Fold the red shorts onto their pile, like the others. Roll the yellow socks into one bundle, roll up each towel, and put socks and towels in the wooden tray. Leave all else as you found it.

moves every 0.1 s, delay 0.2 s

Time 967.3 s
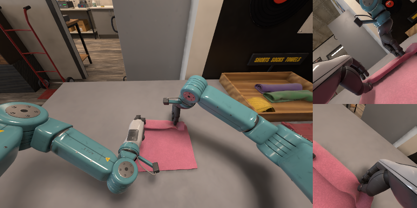C543 R521613343491595472499528596000t515535625i521549625m504550626e584576291 L485608329509574566501567425020t515471624i521436625m504436625e415563297 E500543

L500491493493500500500
L500494496495500500500
L500498499
hold
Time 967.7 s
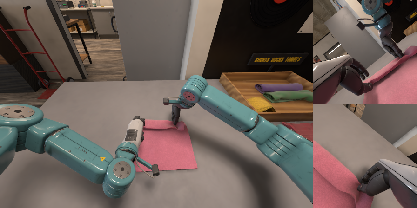C543 R521613343491595472499528596000t515535625i521549625m504550626e584576291 L485605326508579561501561421020t515471624i521436625m504436625e414562297 E500543

hold
L500497501497500500500t500503500i500497500m500497500
L500493502493500500500
L500490504489500500500
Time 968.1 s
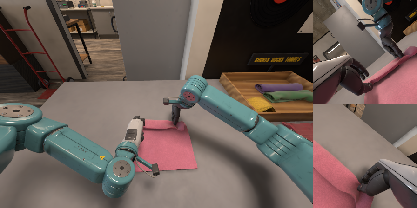C543 R521613343491595472499528596000t515535625i521549625m504550626e584576291 L484604326508580559501559419021t515471624i521435625m504435625e413561297 E500543

L499488506486500499500
L499489508485499499500
L500491509485500500500e493482500
L500494510485500500500e494483500
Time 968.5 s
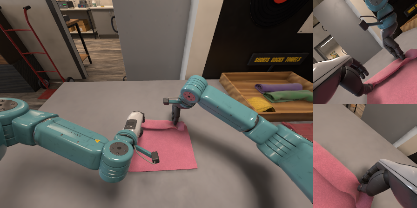C543 R521613343491595472499528596000t515535625i521549625m504550626e584576291 L484601327509589545501545411026t515474624i521433625m504433625e410557297 E500543

L500497510485500500500e495487500
L500499512485500500500e496490500
R500500500 L500500515486500499500e498491500
L500501516486500499500
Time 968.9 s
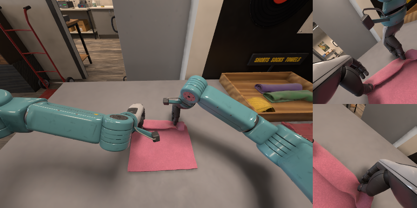C543 R521613343491595472499528596000t515535625i521549625m504550626e584576291 L484599332508597521501521402026t515474624i521433625m504433625e407550297 E500543

L500502518485500500500
L500503519485500500500
L501504520486500499500
L500505517489500499500
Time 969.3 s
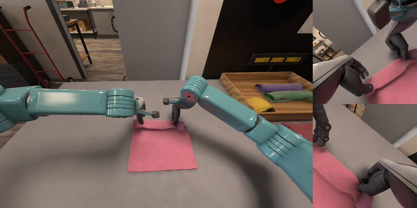C543 R521613343491595472499528596000t515535625i521549625m504550626e584576291 L484600338509600499502499400026t515474624i521433625m504433625e409547298 E500543

L500505513492500500500
L500503507496500500500
hold
L500500500500500500500
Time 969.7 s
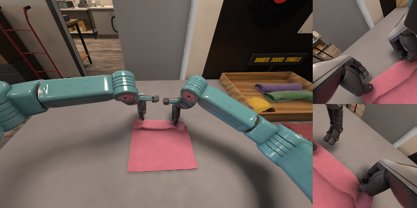C543 R521613343491595472499528596000t515535625i521549625m504550626e584576291 L484602343509599487502486401026t515474624i521433625m504433625e411547299 E500543

hold
Li500499500
L500503500
L500506500
L499509500
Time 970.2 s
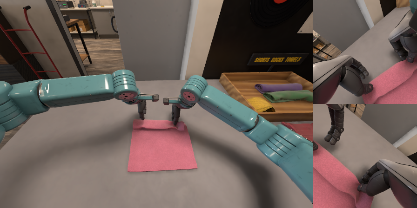C543 R521613343491595472499528596000t515535625i521549625m504550626e584576291 L485602344509599486501486401026t515474624i521432625m504433625e412547299 E500543

L499511501
L499513501
L500513500
L500512500501500500500e500503500
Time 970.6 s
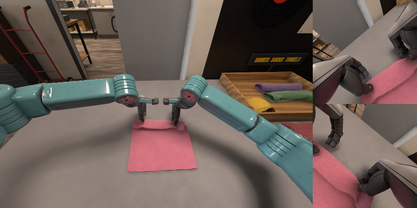C543 R521613343491595472499528596000t515535625i521549625m504550626e584576291 L484606344509599486502486401026t515474624i521432625m504433625e412549299 E500543

L500512499502500500500
L500510499502500500500
L500507499502500500500
hold
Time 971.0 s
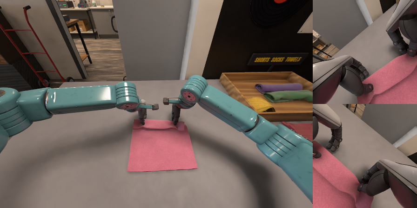C543 R521612343491595472499528596000t515535625i521549625m504550626e584576291 L484612343509599488501488401026t515474624i521432625m504433625e412552298 E500543

L500502500t500501500
Lt500501501
hold
hold
L500501500498500500500t500498500i500502500m500503500
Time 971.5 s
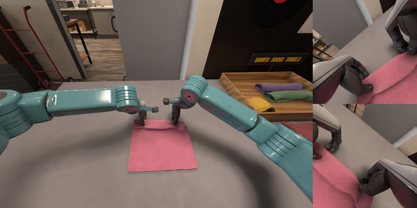C543 R521612343491595472499528596000t515535625i521549625m504550626e584576291 L484612343509599489501489401026t515474624i521432625m504433625e411552298 E500543

L500501499495500500500t500495500i500504500m500505500
L500501499494500500500t500495500i500504500m500505500
L500501500494500500500t500495500i500504500m500505500
L500501500494500500500t500495500i500504500m500505500
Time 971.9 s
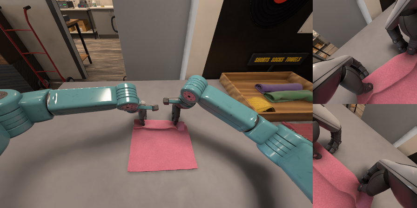C543 R521612343491595472499528596000t515535625i521549625m504550626e584576291 L484612343510598484501483401019t515470625i521435625m504437625e412552299 E500543

L500501500494500500500t500495500i500504500m500505500
L500501500494500500500t500494500i500505500m500506500
L500501500494500500500t500493499i500505500m500506499
L500501500496500500500t500492499i500505500m500507499
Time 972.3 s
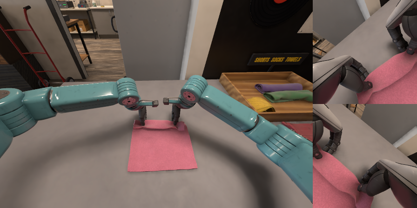C543 R521612343491595472499528596000t515535625i521549625m504550626e584576291 L484612343510597476501475403012t515467625i521439625m504441626e413552299 E500543

Lt500497499i500505500m500507499
Li500506500m500502499
Li500506500
Li500507499
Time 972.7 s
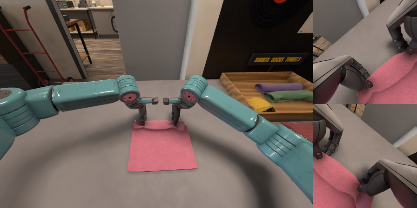C543 R521612343491595472499528596000t515535625i521549625m504550626e584576291 L484612342510595471501471404008t516468626i521445626m503444627e414552299 E500543

Lt499495499i500505499m501503499
Lt501483495i499509496m501507497
Lt502471489i498516492m501510496
Lt504464483i498522488m501512494
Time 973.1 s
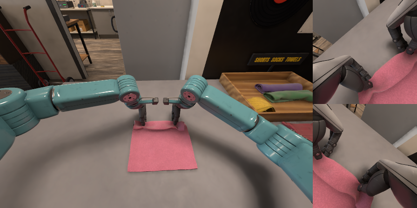C543 R521612343491595472499528596000t515535625i521549625m504550626e584576291 L484612342510595471501471404004t516466625i521449626m504446625e414552299 E500543

Li497522489
hold
Lt503467484m499508496
hold
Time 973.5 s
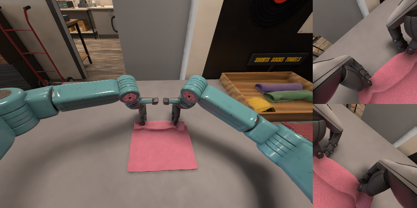C543 R521612343491595472499528596000t515535625i521549625m504550626e584576291 L484612342510595471501471404000t516463624i521448626m506450624e414552299 E500543

R500500500 L500500499i498523489
R500497500502500500500 L500496499502500500500m500509495
R500492500505500500500 L500492500505500500500
R500488500508500500500 L500488500509500499500t504466484
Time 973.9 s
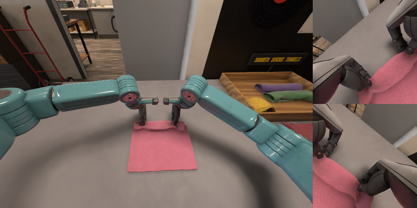C543 R521612343491595472499528596000t515535625i521549625m504550626e584576291 L484612342510595471501471404000t515463625i521448626m504450624e414552299 E500543

R500486500511500500500 L500486500512499499500
R500485502513500500500 L499485502514499500500e493491498
R500486503514500500500 L500486503515500501500i498524488
R501488503515500500500 L500488503515500501500
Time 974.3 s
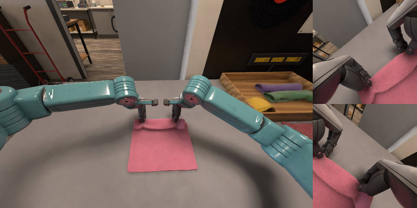C543 R521607344491598485499515599000t515535625i521549625m504550627e586576291 L484607343511598486502486401000t515463625i521448626m504450624e411550298 E500543

R500492503515500500500t504535484 L500492503514500500500
R500495503514500500500 L500494503514500500500
R500497503514500500500 L500497503514500500500
R500499503515500500500m502486492 L500500502515500500500
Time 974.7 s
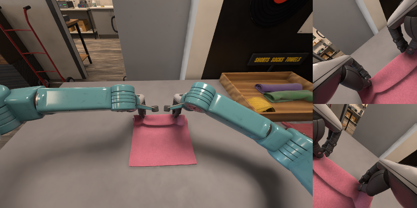C543 R521602346491599510499490600000t515535625i521549625m504550627e590577288 L484602345510599510502510401000t516462625i521448626m504450624e409549297 E500543

R500502503515500500500e508506491 L500501502515500501500
R500502503515500501500t504535484m502486492 L500501502515500501500
R500501501515500501500 L500502501515500500500
R500502498515500500500 L500502498515500500500e501509499
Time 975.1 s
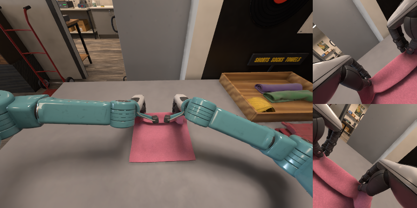C543 R521602348490595529499471596000t515535625i521549625m502549626e593580285 L484602347509595529502529404000t516462624i521448626m504450624e408552297 E500543

R500502494514500500500i497478489 L500502494514500500500
R500501489512500500500 L501501489513500500500
R500501485511500500500 L501501485511500500500
R500501483510500500500 L500501483509500501500
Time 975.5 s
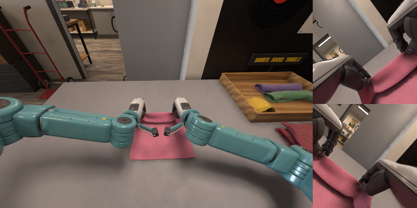C543 R521602347490586550499450586000t516536625i521549625m504549627e596585279 L484602345509585551502551414000t516462624i521448626m504450624e409557296 E500543

R500502483508500500500 L500502483508500501500
R501505484507500500500 L500505484507500500500e504509499
R501507485506500500500 L500507485506500500500e505509500
R500509486505500500500e503506492 L500509486505500500500e505510499
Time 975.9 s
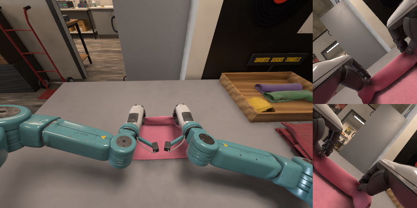C543 R521603340490579561499439579000t516535625i521549625m504549627e597589274 L484603338509579561502561421000t516461624i521448626m504450624e410562295 E500543

R500510487504500500500 L501510487504500500500
R500511488 L501511488
R500512489502500500500 L500511489502500501500
R500510492 L500510492
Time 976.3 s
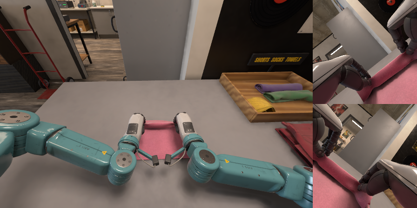C543 R521606335489575565499434575000t516535625i521549625m504549627e599591271 L485606333509575566502566425000t516461624i521448626m504450624e411565295 E500543

R500508495 L500507496
L500504498
hold
hold
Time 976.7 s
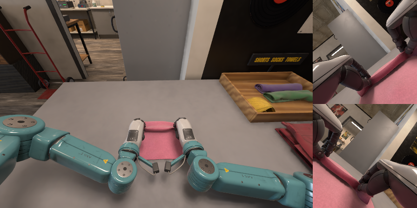C543 R521609332489574567499433574000t516535625i521549625m504549627e599593268 L485610331509574567501567426000t516461624i521447626m504450624e412569294 E500543

R500501501 L500497502
R500499502 L500494503
R500495503500500500500 L500490505501500500500
R500491505501500500500 L500487507502500500500
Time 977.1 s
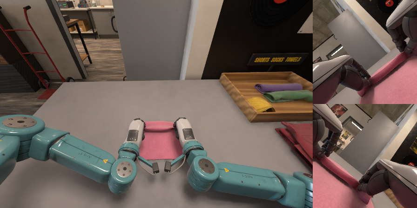C543 R521609332489574567499433574000t516535625i521549625m504549627e599593268 L484609331509574567501567426000t516461624i521447626m504450624e412569294 E500543

R500489507503500500500 L500487508504499500500e500492503
R500488508505500500500 L499488508506499500500e502493503
R500487508508500500500 L500488507509500500500e502496502
R500488507511500500500 L501488507511500500500e502499502
